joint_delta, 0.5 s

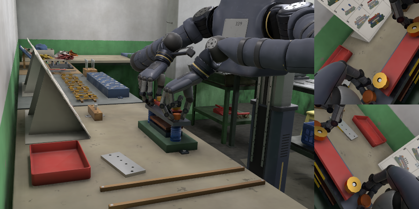R joints 50 36 -68 137 30 -95 64, 397 -60 102, 0 0 -100, 95 32 0, 15, tips 16 31 124, 25 61 126, 6 62 125, -10 40 64, -21 40 57. L joints 66 59 -81 135 45 -64 51, 420 134 102, 0 -1 -100, -85 52 0, 15, tips 16 -30 124, 24 -61 125, 6 -61 125, -10 -40 64, -21 -39 58. Torso joints 725. Base. Camera 917 942 352, -46 -86 -23, -88 46 3

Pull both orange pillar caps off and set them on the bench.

R510495510505516486500485t502523492i497486495m499488495r500500495l500500497 L511501508505517491498485t503468486i497517494m499513494r500500496l500499496 B500500500
